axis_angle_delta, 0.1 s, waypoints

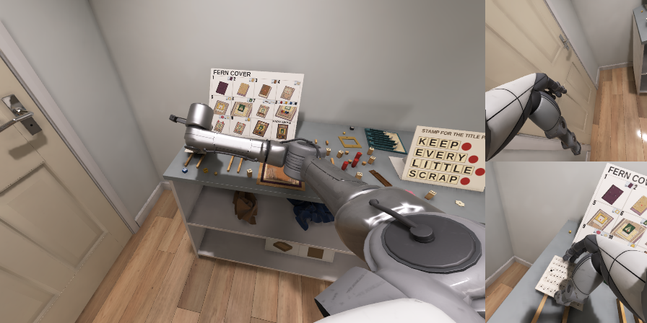R 806 -194 50, 20 23 -95, 78 -62 2, 71, tips 12 8 134, 26 93 136, 6 99 135, -11 45 64. L 424 500 301, 0 0 -100, -100 0 0, 104, tips 9 10 133, 25 -112 135, 7 -113 135, -11 -113 131. Base. Head -29 41. Camera 128 -39 536, 66 -36 -66, -48 -88 0

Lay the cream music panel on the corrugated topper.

right position: 0.0 0.0 0.0; rotation: 0.63 0.78 0.05 0.8; gripper: 5.6; thumb: 0.0 0.2 0.0; index: 0.0 0.0 0.0; middle: 0.0 -0.4 0.0; ring: 0.0 0.0 0.1
left position: 0.0 0.0 0.0; rotation: 0.70 -0.72 -0.06 0.1
base: 0.0 0.0 0.0
head: 0.7 0.0
